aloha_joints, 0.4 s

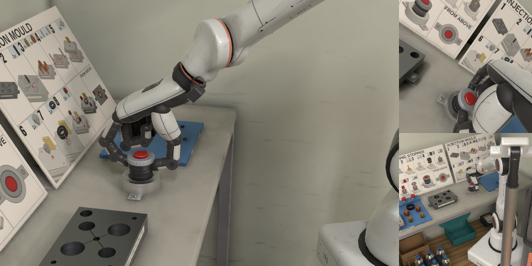R joints 35 -4 131 21 19 -39, 495 -248 39, 3 -1 -100, 92 -40 3, 23, tips 24 36 154, 24 97 155, 9 64 89, -14 61 79, -31 60 72. Torso joints 364. Camera 578 710 542, -18 -89 -41, -98 19 2
[0.617, -0.078, 2.291, 0.374, 0.333, -0.684, 0.17, 0.024, 0.036, 0.154, 0.024, 0.097, 0.155, 0.009, 0.064, 0.089, -0.014, 0.061, 0.079, -0.031, 0.060, 0.072, 0.364]

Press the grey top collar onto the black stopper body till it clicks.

[0.616, -0.085, 2.283, 0.345, 0.351, -0.663, 0.06, 0.026, 0.054, 0.148, 0.027, 0.079, 0.148, 0.009, 0.063, 0.090, -0.015, 0.061, 0.079, -0.031, 0.060, 0.072, 0.364]
